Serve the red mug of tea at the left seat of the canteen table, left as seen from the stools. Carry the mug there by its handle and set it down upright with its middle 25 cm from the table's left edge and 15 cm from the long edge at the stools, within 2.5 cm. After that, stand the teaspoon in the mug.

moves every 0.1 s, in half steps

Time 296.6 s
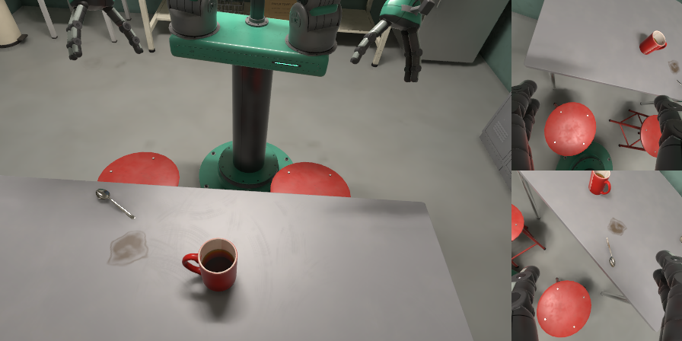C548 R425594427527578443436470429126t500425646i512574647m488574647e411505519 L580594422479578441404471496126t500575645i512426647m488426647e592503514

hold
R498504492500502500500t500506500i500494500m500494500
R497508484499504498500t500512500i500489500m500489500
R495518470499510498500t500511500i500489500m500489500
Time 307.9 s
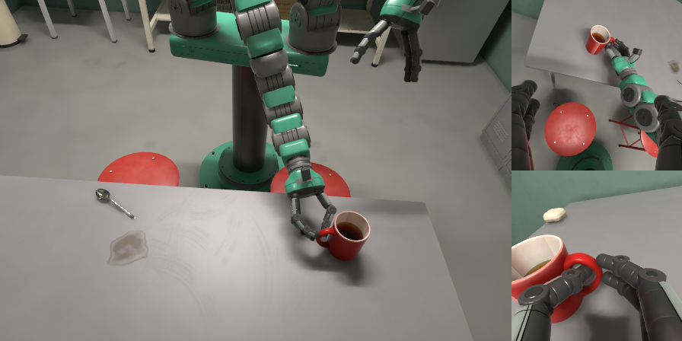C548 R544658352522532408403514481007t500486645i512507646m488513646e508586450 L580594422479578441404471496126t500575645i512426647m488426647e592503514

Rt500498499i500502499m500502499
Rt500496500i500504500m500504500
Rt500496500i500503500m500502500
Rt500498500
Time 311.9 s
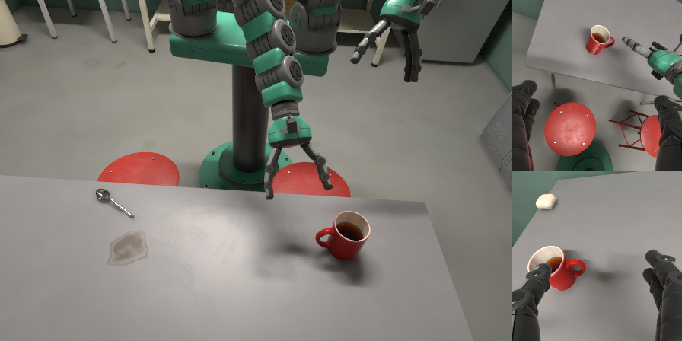C548 R531633365519558421402512485117t500434648i512568649m488567649e493547457 L580594422479578441404471496126t500575645i512426647m488426647e592503514

Rt500490497
Ri500502499
hold
R498500501t500503500i500497500m500497500
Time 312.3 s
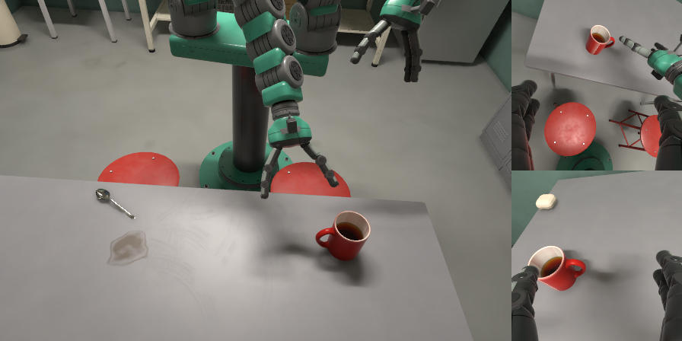C548 R531633365519558421402512485126t500424645i512574647m488574647e493547457 L580594422479578441404471496126t500575645i512426647m488426647e592503514

R490502501503498503500t500510500i500492500m500491500
R475506501506494505500t500512500i500489500m500488500
R457510502510490507500t500511500i500490500m500489500
R438514501514486513500t500508500i500490500m500489500
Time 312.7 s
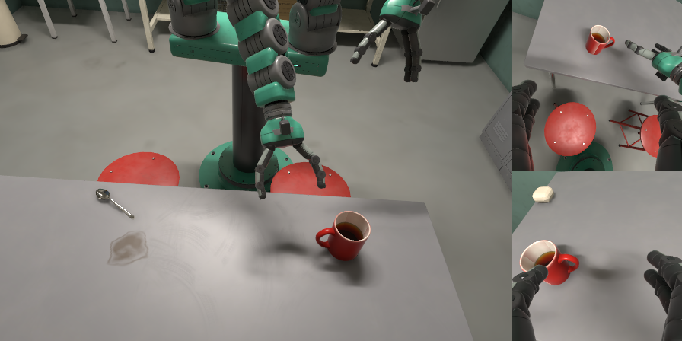C548 R527634365520561423402510482112t500435646i512564647m488563647e489546456 L580594422479578441404471496126t500575645i512426647m488426647e592503514

R430516502517482514500t500507500i500490500m500489500
R426516503519482515500t500506500i500490500m500489500
R424518503519482515500t500506499i500490499m500489499
R422520504519480515500t500507500i500490499m500489495
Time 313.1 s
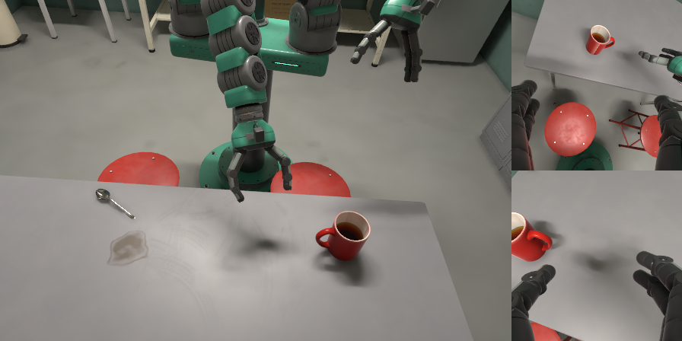C548 R510638366521573435405501470088t500445646i512551647m488548647e483542453 L580594422479578441404471496126t500575645i512426647m488426647e592503514

R424518503519480515500t500507500i500489494m500488490
R424518503519480515500t500508500i500488488m500487485
R424518503519480515500t500509496i500487485m500489488
R424520503518482513500t500509493i500489489m500490493
